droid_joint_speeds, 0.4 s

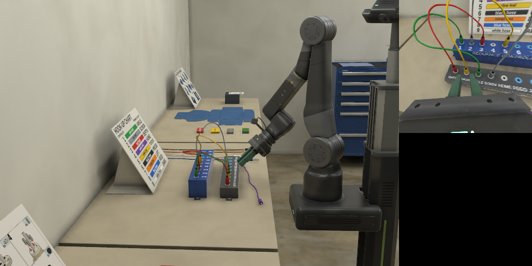R joints 35 12 130 88 36 -124, 364 -58 919, 74 20 -65, 24 -97 -3, 20. Torso joints 406. Base. Camera 369 1689 1487, 9 -96 -25, -100 -8 -2

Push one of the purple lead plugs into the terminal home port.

[-0.07, -0.18, -0.11, -0.97, 0.45, 1.92, 0.78, 0.000, 0.000, 0.000, 0.000]
